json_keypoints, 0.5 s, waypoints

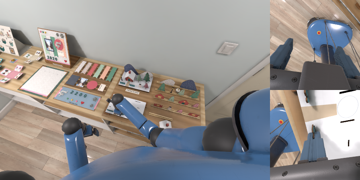R 442 20 61, 1 2 -100, 87 -50 0, 2. L 299 232 156, 0 -1 -100, 0 -100 1, 94. Base. Camera 99 -15 898, 53 -12 -84, -22 -98 0
{"right": {"points": [440.9, 18.2, 180.7, 431.9, 26.1, 60.8, 451.3, 14.9, 60.7]}, "left": {"points": [299.2, 232.5, 275.6, 299.1, 174.8, 155.9, 299.1, 288.8, 155.3]}, "base": [0.0, 0.0, 0.000]}

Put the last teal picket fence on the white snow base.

{"right": {"points": [444.0, 16.7, 178.1, 436.2, 24.1, 58.2, 453.8, 14.0, 58.1]}, "left": {"points": [298.9, 232.3, 275.7, 298.8, 174.7, 156.1, 298.9, 288.7, 155.4]}, "base": [0.1, 0.0, 0.000]}
